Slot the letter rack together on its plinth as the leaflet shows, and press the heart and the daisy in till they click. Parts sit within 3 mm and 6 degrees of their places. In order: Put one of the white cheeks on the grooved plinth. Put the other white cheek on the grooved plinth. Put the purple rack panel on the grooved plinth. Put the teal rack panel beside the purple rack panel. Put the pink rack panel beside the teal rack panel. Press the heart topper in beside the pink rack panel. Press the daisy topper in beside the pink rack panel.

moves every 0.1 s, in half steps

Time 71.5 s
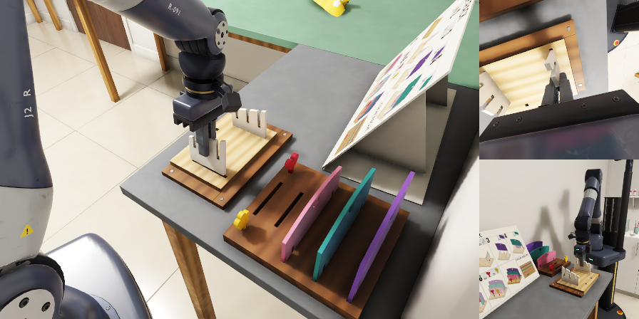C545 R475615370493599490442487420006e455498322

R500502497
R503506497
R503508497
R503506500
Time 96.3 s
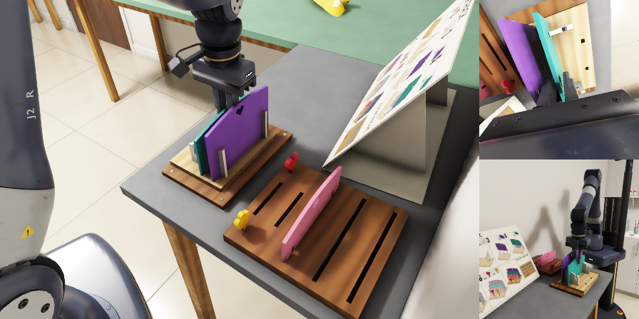C545 R486604383500600501419500559017e456498321

R500430497
R500422497
R503418497
R510428484
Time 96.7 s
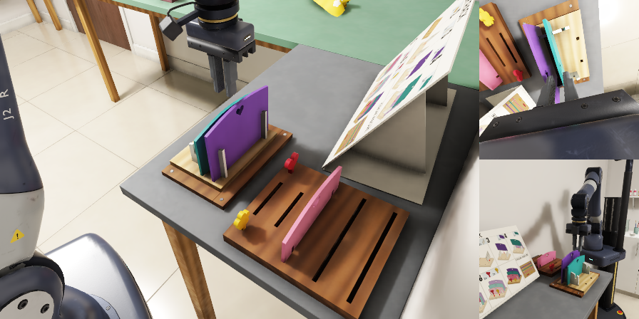C545 R487588383500600501419500559017e453494315

R528446460
R544472440
R556500426
R557520421
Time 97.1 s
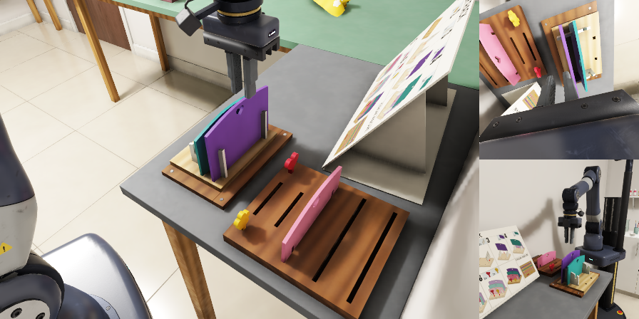C545 R495583372500600501419500559017e453491306

R558532423
R557538424
R554542424
R554546424
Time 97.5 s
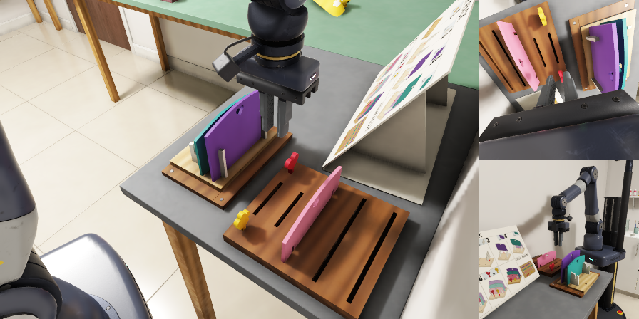C545 R508592355500600501419499559017e458490302

R556548426
R551548430497500500500
R546546436
R539538446
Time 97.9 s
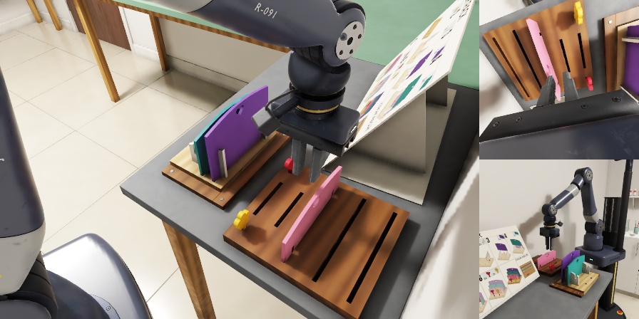C545 R521603339500600500419500559017e466493301

R528530463
R515520479
R506508491
hold
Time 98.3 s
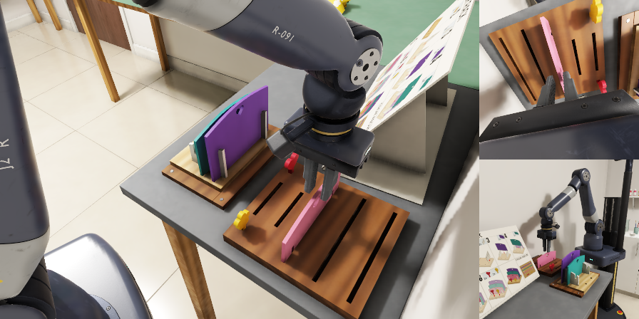C545 R524607335500600500419500559017e469494301

hold
hold
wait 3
R497520500501500499500
R497538500
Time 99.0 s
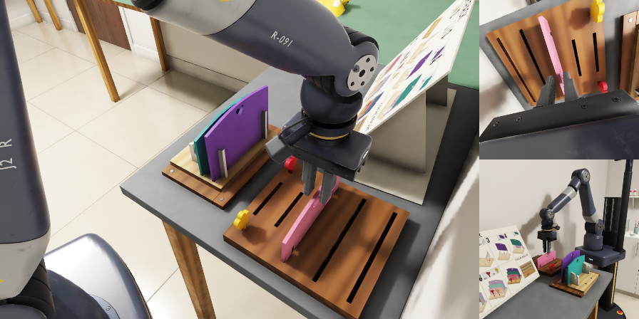C545 R523610335501600500419501559017e470494301

R497538500
R499530499
R499518499
hold
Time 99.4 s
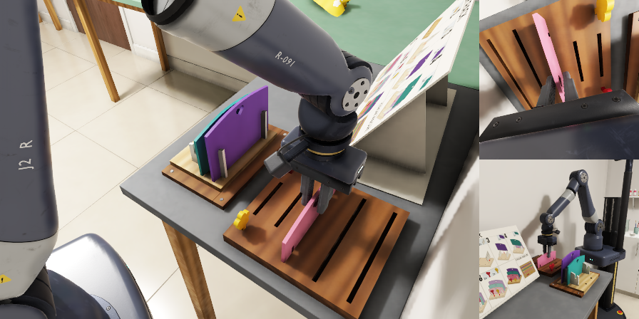C545 R523616335501600500419500559017e474497303

hold
hold
R500498497501502499483
hold
R499498499500500500500
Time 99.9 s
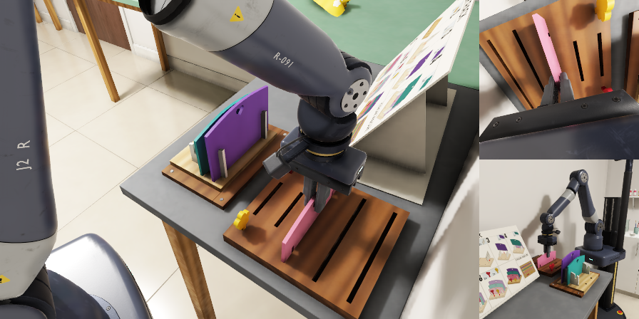C545 R523615335501600501420501560006e473496303

hold
R500500500
hold
R499490499
R499470499
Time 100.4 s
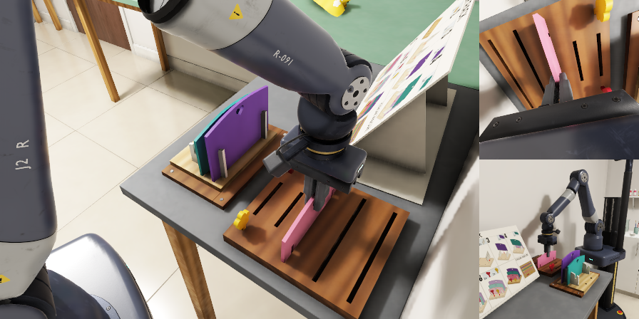C545 R523614335501600500420501559005e473496303

R496442504
R487420516
R474410530
R461414546
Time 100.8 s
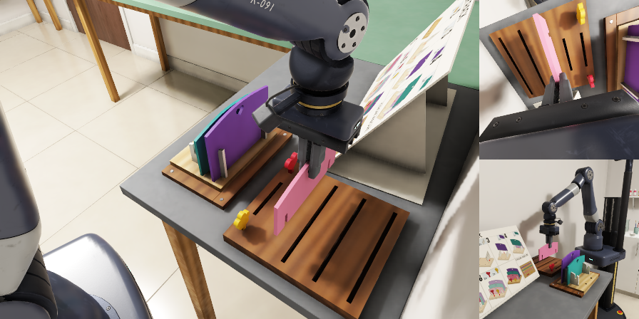C545 R519597340501600500420501559005e464492299

R451422559
R447434566
R443444570
R437450576
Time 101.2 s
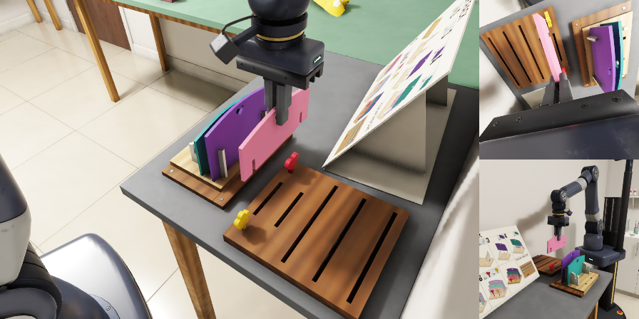C545 R507583355501600500420501559005e455489299

R436456577
R435462579
R433472580
R435486581
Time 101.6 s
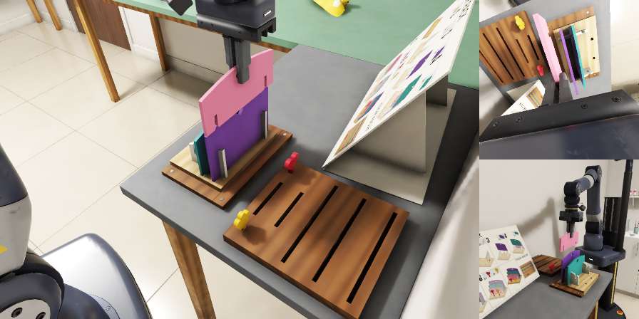C545 R492576373501600500420501559005e451489303

R437512579
R443544570501500501500
R457568550
R474580530
